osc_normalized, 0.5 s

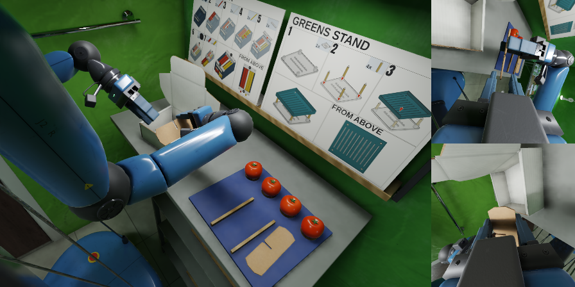R 460 -71 163, 3 86 -52, -1 -52 -86, 52. L 376 -20 206, 31 -70 -64, -1 -68 74, 30. Base. Camera 75 -508 631, 57 46 -68, 68 -73 7

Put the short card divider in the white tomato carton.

[0.002, 0.002, 0.000, 0.013, 0.008, 0.000, -0.04, 0.022, -0.040, -0.033, 0.000, 0.000, 0.000, 0.58, 0.000, 0.000, 0.000]
